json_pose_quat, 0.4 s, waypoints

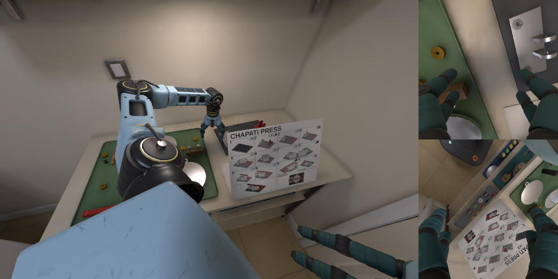R 263 -25 1157, 1 39 -92, -48 81 34, 112, tips 19 -66 131, 19 66 131, -19 66 131, -19 -66 131. L 383 539 912, 0 0 -100, 83 -56 0, 84, tips 19 49 131, 19 -51 131, -19 -52 131, -19 51 131. Base. Head 60 46. Camera 92 72 1438, 35 60 -72, 87 -50 0
{"right": {"position": [0.263, -0.025, 1.157], "rotation": [0.052, -0.242, 0.950, 0.192], "gripper": 0.112, "thumb": [0.019, -0.066, 0.131], "index": [0.019, 0.066, 0.131], "middle": [-0.019, 0.066, 0.131], "ring": [-0.019, -0.066, 0.131]}, "left": {"position": [0.383, 0.539, 0.912], "rotation": [0.001, 0.883, 0.470, 0.001], "gripper": 0.084, "thumb": [0.019, 0.049, 0.131], "index": [0.019, -0.051, 0.131], "middle": [-0.019, -0.052, 0.131], "ring": [-0.019, 0.051, 0.131]}, "base": [0.000, 0.000, 0.000], "head": [1.047, 0.798]}

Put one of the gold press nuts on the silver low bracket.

{"right": {"rotation": [0.052, -0.241, 0.950, 0.192]}, "left": {"position": [0.310, 0.611, 0.915], "rotation": [0.003, 0.969, 0.247, 0.000], "gripper": 0.049, "thumb": [0.019, 0.029, 0.131], "index": [0.019, -0.033, 0.131], "middle": [-0.019, -0.034, 0.131], "ring": [-0.019, 0.034, 0.131]}, "base": [-0.001, 0.000, 0.000]}
